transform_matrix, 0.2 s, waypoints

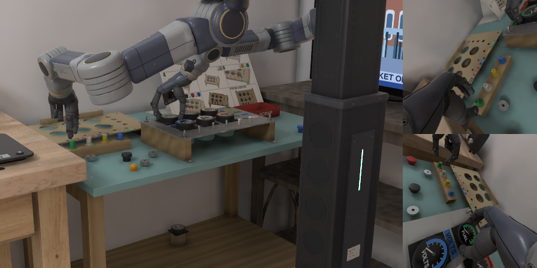R 452 100 85, 0 -1 -100, 79 62 -1, 50, tips 15 15 124, 24 80 125, 6 79 125, -10 43 56, -22 41 51. L 483 404 78, 0 0 -100, -87 50 0, 27, tips 15 -26 124, 23 -67 125, 6 -68 125, -10 -40 66, -21 -39 59. Base. Camera -924 1022 500, 77 -58 -27, -60 -80 1
right matrix: -0.619 0.785 0.003 0.452 0.785 0.619 -0.014 0.100 -0.013 -0.006 -1.000 0.085; gripper: 0.050; thumb: 0.015 0.015 0.124; index: 0.024 0.080 0.125; middle: 0.006 0.079 0.125; ring: -0.010 0.043 0.056; little: -0.022 0.041 0.051
left matrix: -0.499 -0.866 0.000 0.483 -0.866 0.499 0.001 0.404 -0.001 0.000 -1.000 0.078; gripper: 0.027; thumb: 0.015 -0.026 0.124; index: 0.023 -0.067 0.125; middle: 0.006 -0.068 0.125; ring: -0.010 -0.040 0.066; little: -0.021 -0.039 0.059
base: 0.000 0.000 0.000

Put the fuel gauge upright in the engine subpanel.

right matrix: -0.619 0.785 0.004 0.452 0.785 0.619 -0.015 0.100 -0.014 -0.006 -1.000 0.085; gripper: 0.036; thumb: 0.014 0.015 0.124; index: 0.024 0.079 0.125; middle: 0.006 0.078 0.125; ring: -0.011 0.043 0.056; little: -0.021 0.041 0.051
left matrix: -0.499 -0.866 0.000 0.483 -0.866 0.499 0.001 0.403 -0.001 0.000 -1.000 0.068; gripper: 0.021; thumb: 0.015 -0.033 0.123; index: 0.023 -0.065 0.125; middle: 0.006 -0.066 0.125; ring: -0.010 -0.040 0.065; little: -0.021 -0.039 0.058
